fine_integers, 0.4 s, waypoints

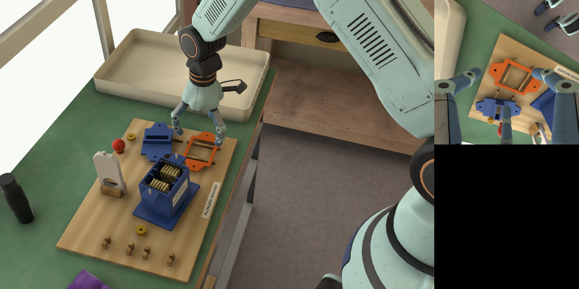R 499 -59 77, 1 1 -100, -31 95 1, 98, tips 0 -57 146, 49 29 147, -49 29 147. Base. Camera 4 525 814, 42 -55 -72, -79 -62 1
49867,-5932,7692,-4881,30963,97,9778,0,-5709,14644,4910,2853,14679,-4903,2867,14660,0,0,0

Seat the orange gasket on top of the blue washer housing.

49889,-5965,6593,-6152,30726,139,9815,0,-5731,14643,4945,2866,14678,-5020,2923,14660,-2,0,0
